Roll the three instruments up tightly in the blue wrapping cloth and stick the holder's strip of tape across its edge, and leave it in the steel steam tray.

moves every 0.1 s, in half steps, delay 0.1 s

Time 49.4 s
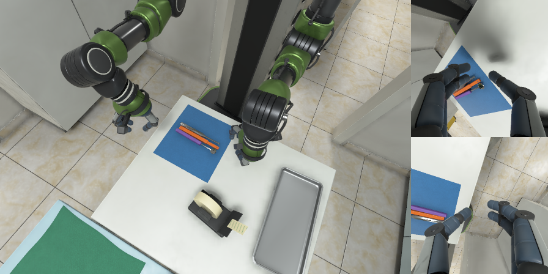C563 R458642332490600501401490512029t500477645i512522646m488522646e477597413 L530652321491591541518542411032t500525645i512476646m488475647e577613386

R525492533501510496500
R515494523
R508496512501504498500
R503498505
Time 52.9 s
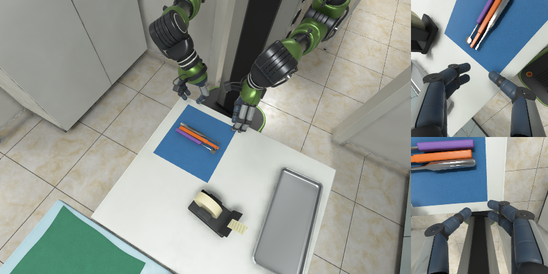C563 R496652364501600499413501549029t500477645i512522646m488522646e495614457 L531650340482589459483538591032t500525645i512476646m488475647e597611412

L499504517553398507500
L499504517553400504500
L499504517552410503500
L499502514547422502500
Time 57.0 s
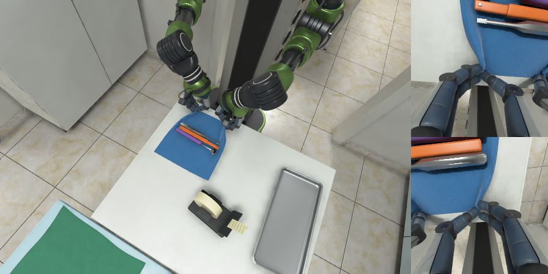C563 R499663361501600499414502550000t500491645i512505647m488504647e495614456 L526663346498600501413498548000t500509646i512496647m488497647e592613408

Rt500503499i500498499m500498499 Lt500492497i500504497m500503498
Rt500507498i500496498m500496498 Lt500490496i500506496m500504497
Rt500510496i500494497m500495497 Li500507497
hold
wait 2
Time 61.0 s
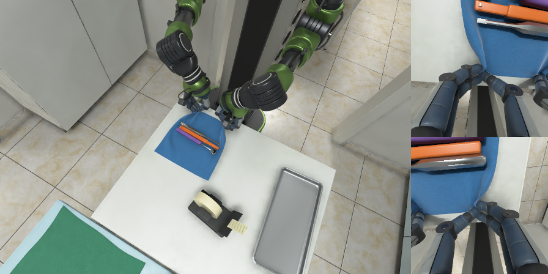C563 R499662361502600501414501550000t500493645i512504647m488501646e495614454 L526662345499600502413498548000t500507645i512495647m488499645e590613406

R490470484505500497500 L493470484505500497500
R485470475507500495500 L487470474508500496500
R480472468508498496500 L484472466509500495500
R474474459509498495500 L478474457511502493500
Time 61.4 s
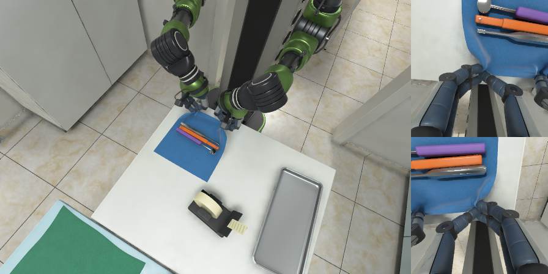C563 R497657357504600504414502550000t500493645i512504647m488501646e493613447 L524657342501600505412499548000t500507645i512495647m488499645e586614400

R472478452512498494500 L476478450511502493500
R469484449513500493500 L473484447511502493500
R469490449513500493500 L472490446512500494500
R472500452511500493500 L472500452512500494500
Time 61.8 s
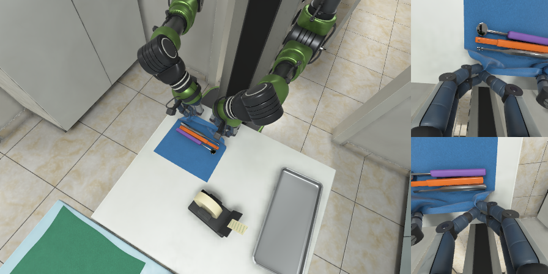C563 R493654350507599510413501550000t500493645i512504647m488501646e491610437 L521654335505599511413499549000t500507645i512495647m488499645e580614391

R476508457509500495500 L474510456511500493500
R479516465507500495500 L479516465508500493500
R484520472504500498500 L484520472
R488518480 L489516481
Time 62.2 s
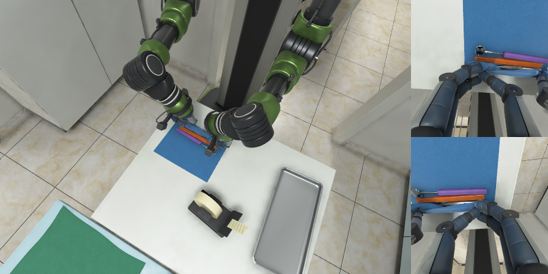C563 R488655342511598517413501550000t500493645i512504647m488501646e487606426 L516656326509598518413499549000t500507645i512495647m488499645e573612380

R492512488500500500500 L493512489
L497504495
L498502499
hold
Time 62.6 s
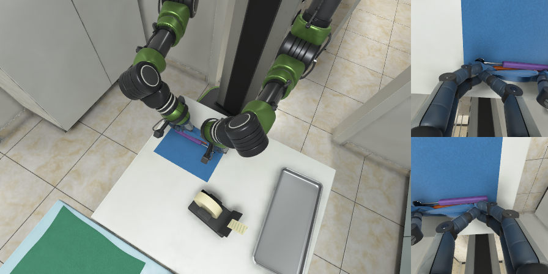C563 R487658339512598518413501550000t500493645i512504647m488501646e486604422 L514658324509598519413499549000t500507645i512495647m488499645e571612377

hold
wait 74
R497498503t500505498i500496498m500499499 L503498500t500494498i500505498m500501500
R495498503t500497499i500505499m500508500 L504498498t500503499i500496499m500492501
R490498502t500489500i500513500m500516501 L507498495t500512500i500487500m500484501
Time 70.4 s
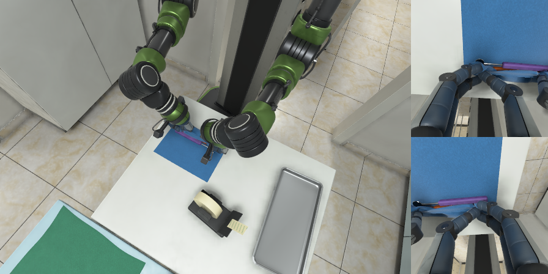C563 R486658339512598518413502550000t500493645i512504647m488501646e486604422 L514658323509598519413499549000t500507645i512495647m488498645e571612377

R487498503t500487501i500515500m500517501 L508498493t500514501i500486500m500483501
R487498503t500489501i500512500m500513501 L508498493t500511501i500488501
R490498502 L505496494i500494500
R495498503t500498500 L504498495
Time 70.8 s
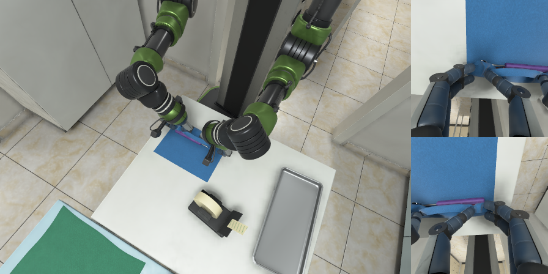C563 R484658339512598517413502550021t500480646i512518646m488518647e485604422 L516658322509598519413499549022t500520646i512481647m488481647e571611376

hold
L502498501
hold
hold
hold
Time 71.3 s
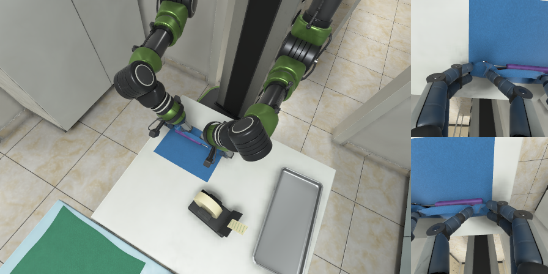C563 R484658339512598518413502550024t500479646i512520646m488520647e485604422 L516658321509598519413499549024t500521646i512480647m488480647e571611376

R498498499t500495500i500505500m500504500 L498498499t500505500i500495500m500496500
R495496493499500502500 L495496493499500502500
R490492487495500503500i500504500m500504500 L491492485495500503500i500496500m500496500
R488488480491500505500t500499500 L488488480492500507500t500501500
R485482475487500507500 L485482475488500508500
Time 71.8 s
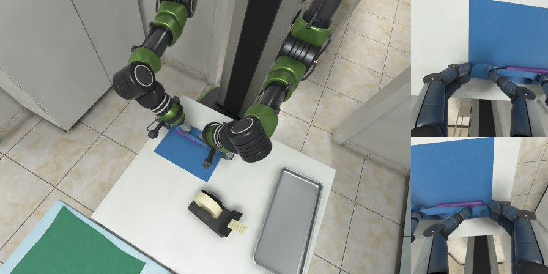C563 R483657338511598516413501550033t500474646i512524646m488524647e485603421 L515657320508598517413499549033t500526646i512476647m488476647e571611375

R481476469485500509500 L481476469485500509500
R473474457485500509500 L477474456484500507500
R464474445482500509500 L471474443484500507500
R458480435485500509500 L466480431485500509500
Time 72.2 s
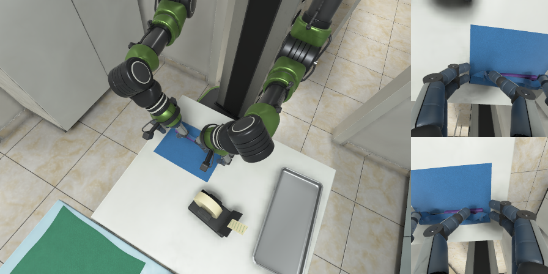C563 R478653330505600507413501550033t500474646i512525646m488525647e483601418 L511653312503600508413499549033t500526646i512475647m488475647e569610372

R454488432487500507500 L465488425487500507500
R460494442491500505500 L469496436491500505500
R470498458492500504500 L476500453492500504500
R482500478 L487500474
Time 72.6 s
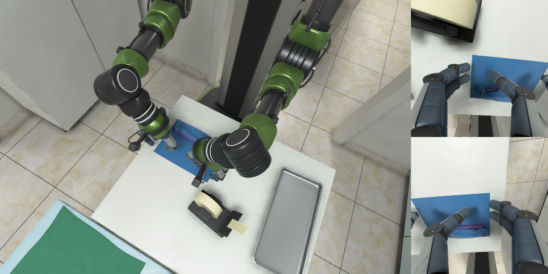C563 R471652320502600501413501550033t500474646i512525646m488525647e481597412 L506652301500600503413499549033t500526646i512475647m488475647e565608366

L495498491
hold
hold
hold
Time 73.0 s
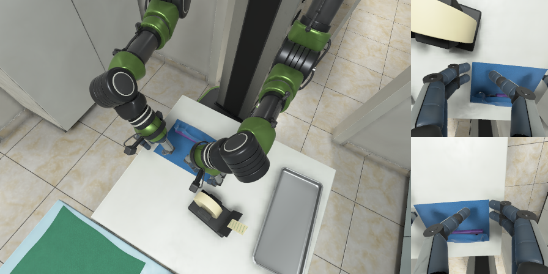C563 R470652318501600499413502549033t500474646i512525646m488525647e480595410 L505652298499600501413499549033t500526646i512475647m488475647e564607363

hold
hold
R500506503 L500506503
R502516504 L501516506
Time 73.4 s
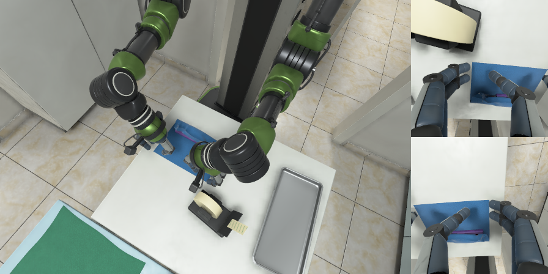C563 R470652318501600499413502549033t500474646i512525646m488525647e480595410 L504652298499600501413499549033t500526646i512475647m488475647e564607363

R502532507500502500500 L499532507
R502542510 L498542506500502500500
R501544508500504500500 L498544506
R502536507 L499538504
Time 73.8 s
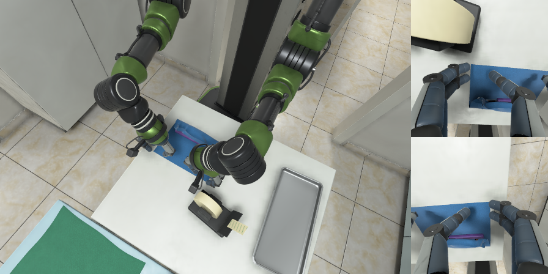C563 R470659319502600500414501550033t500474646i512525646m488525647e480596410 L504659299499600501413499550033t500526646i512475647m488475647e564607364

R502526504 L499528504
R502520504 L500518503
R500514503 L500512503
L500508503
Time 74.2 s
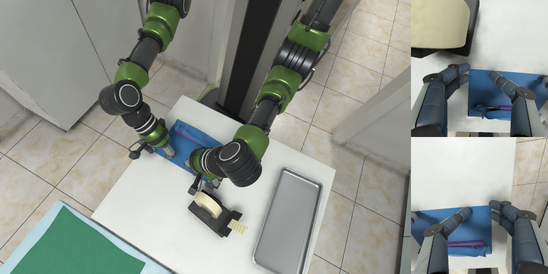C563 R470663319501600500414502551033t500474646i512525646m488525647e480596410 L504663299499600501413499550033t500526646i512475647m488475647e564607364

R500504503
hold
hold
R502504501t500505500i500496500m500496500 L499504504t500496500i500504500m500504500
R506504499t500506500m500495500 L495504506t500495500i500505500m500505500
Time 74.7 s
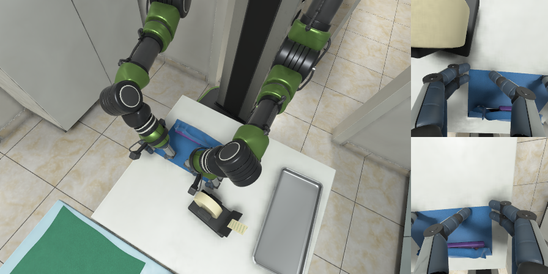C563 R470663319501600499414501551033t500475646i512525646m488525646e480596410 L504663299499600500413499550033t500525646i512475647m488475647e564607364

R507504498i500496500 L494504508t500495500
R507504498t500506499i500496500m500495500 L494504508t500494500i500505500m500505500
R507504498t500506500i500496500m500496500 L494504508t500495500i500505500m500505500
R507504498i500496500m500496500 L494504508t500495500i500505500
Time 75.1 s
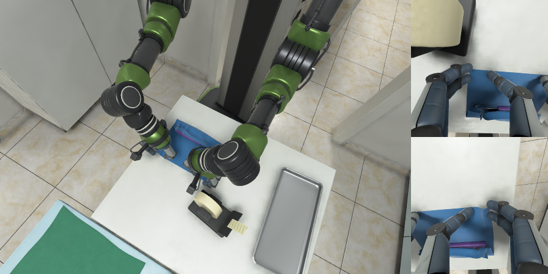C563 R471663318502600499414502551023t500480646i512521646m488520646e480595410 L503663300499600501413499550023t500521646i512480646m488480646e564607364

R508504499t500505500i500496500m500496500 L494504508t500495500i500505500m500505500
R508504499t500505500i500496500m500496500 L494504508t500495500i500505500m500504500
R507504498t500505500i500496500m500496500 L494504508t500495500i500505500m500504500
R506504499t500504500i500496500m500496500 L495504506t500495500i500505500m500504500
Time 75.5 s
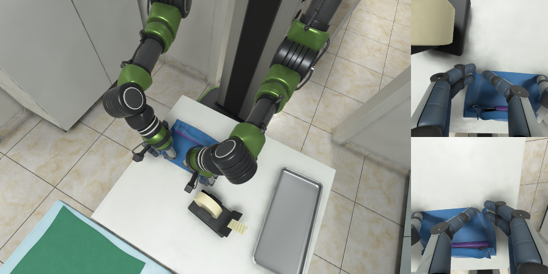C563 R473663317502600499414502551013t500486645i512516646m488515646e480595409 L502663300499600501413499550012t500515645i512486646m488485646e564607365

R504504501t500504500i500496500m500496500 L496504505t500496500i500505500m500504500
Rt500504500i500496500m500496500 Lt500496500i500505500m500504500
Rt500504500i500496500m500496500 Lt500496500i500505500m500504500
Rt500504500i500496500m500496500 Lt500496500i500505500m500504500
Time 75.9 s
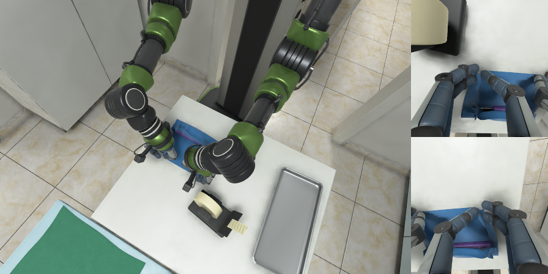C563 R474663317502600499414502551004t500491645i512511646m488511646e481595409 L500663301499600501413498550002t500510645i512492646m488489646e563607365

Rt500499500i500496500m500496500 Lt500501500i500505500m500505500
Ri500496500m500496500 Lt500501500i500505500m500505500
Ri500496500m500495500 Li500504500m500505500
Ri500496500 Lm500505500
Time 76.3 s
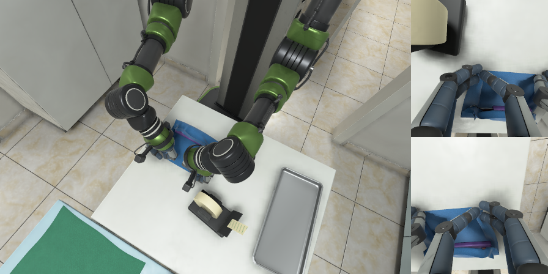C563 R474663317502600499414502551000t500491645i512506646m488506646e481595409 L501663301499600501413498550000t500509645i512498647m488495647e563607365

Ri500496500m500495500 Lt500499500i500501500m500501500
Ri500496500 Lt500495498i500503498m500503498
Rt500502499i500499499m500499499 Lt500492497i500506497m500505497
Rt500506498i500497498m500497498
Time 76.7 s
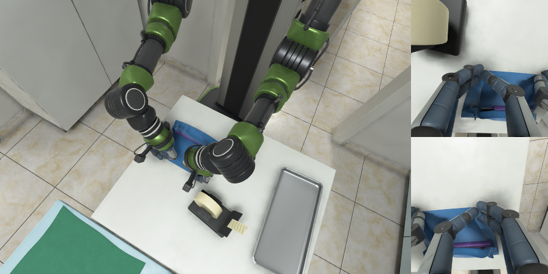C563 R474663317502600499414502551000t500490645i512503646m488503647e481595409 L501663301499600501413499550000t500510645i512499647m488496647e563607364

Rt500508497i500496498m500495498 Lt500492497
L503504503
Rm500494498
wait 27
R501500506497500503500 L503500505497500500500
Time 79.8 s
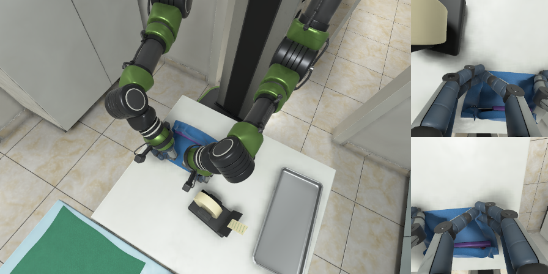C563 R474663317502600499414502551000t500491645i512500645m488503646e481595409 L500663301498600501413498550000t500509645i512501646m488496646e563607365

R501496508493500505500 L505496507493500502500
R506488512488500508500 L508488512487500507500
R507478516481500511500 L510478516481500511500
R512470520477500512500 L512470520476500514500
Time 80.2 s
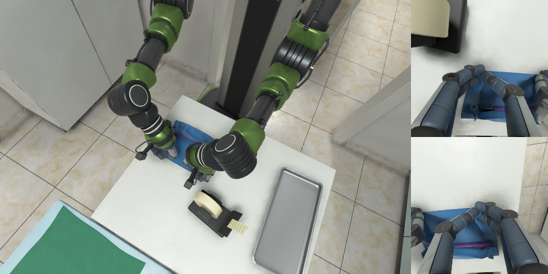C563 R474663317499600495414501551000t500491645i512500645m488503647e482597412 L501663302496600496413499550000t500508645i512501646m488496646e565608367

R513468526475500515500 L514468524473500514500
R516468531471500517500 L516468531471500517500
R520468539466500519500 L521468538466500519500
R523466544462500521500 L526468544464500522500
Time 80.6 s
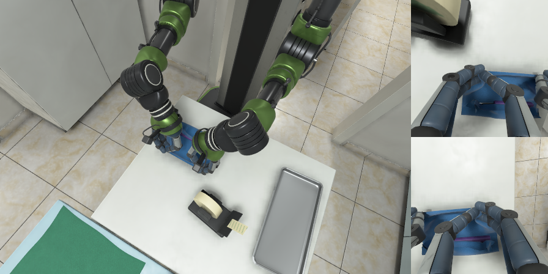C563 R476657321490597479414502551000t500491645i512500645m488503647e486605424 L503657305487597480414499550000t500508645i512500646m488496646e572612378

R528466551461500523500 L529466549461500523500
R528470554460500524500 L531468551461500523500
R532476556460500524500 L531474554458500523500
R532484556459500526500 L533484555457500524500
